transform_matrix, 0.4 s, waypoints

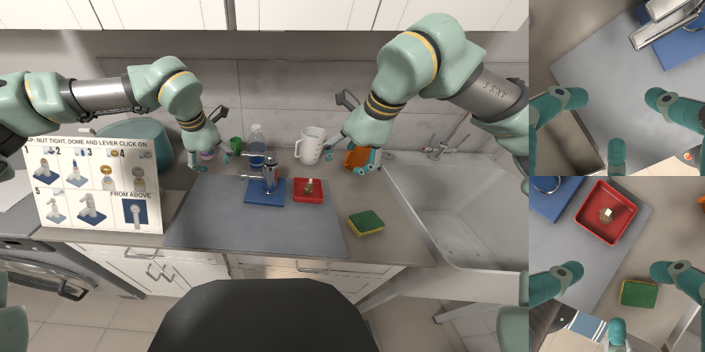R 473 -218 260, 31 0 -95, -4 -100 -1, 66, tips 0 -41 146, 35 21 146, -35 21 146. L 537 145 209, 33 -4 -94, -15 -99 -1, 57, tips 0 37 146, 32 -19 147, -32 -18 146. Base. Head -1 42. Camera 109 -2 529, 74 -1 -67, -2 -100 0
right matrix: 0.949 -0.040 0.313 0.473 -0.042 -0.999 -0.001 -0.218 0.313 -0.012 -0.950 0.260; gripper: 0.066; thumb: 0.000 -0.041 0.146; index: 0.035 0.021 0.146; middle: -0.035 0.021 0.146
left matrix: 0.932 -0.146 0.331 0.537 -0.140 -0.989 -0.044 0.145 0.334 -0.006 -0.943 0.209; gripper: 0.057; thumb: 0.000 0.037 0.146; index: 0.032 -0.019 0.147; middle: -0.032 -0.018 0.146
base: 0.000 0.000 0.000
head: -0.016 0.736

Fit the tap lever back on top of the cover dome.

right matrix: 0.949 -0.040 0.313 0.473 -0.042 -0.999 -0.001 -0.217 0.313 -0.012 -0.950 0.260
left matrix: 0.932 -0.142 0.334 0.518 -0.151 -0.989 0.001 0.215 0.331 -0.051 -0.942 0.180; gripper: 0.058; index: 0.033 -0.019 0.147; middle: -0.032 -0.019 0.146
